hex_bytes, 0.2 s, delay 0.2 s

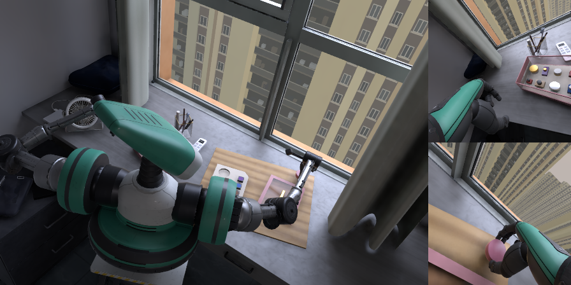R 566 1196 1161, 0 100 1, 43 -1 90, 45, tips 15 16 124, 24 76 126, 6 76 125, -10 40 63, -21 39 57. L -285 1016 1147, 1 100 0, -1 0 -100, 23, tips 15 -21 124, 15 -73 126, 7 -44 74, -10 -40 66, -22 -39 60. Base. Camera 2046, 8 67 74, 99 -13 0

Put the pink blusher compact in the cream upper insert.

9DC7247838097DF795B088008008008008008008008008008027FE7DF7F78017ED800800800800800800C12800800800800800800800800800800800800800800800800800800
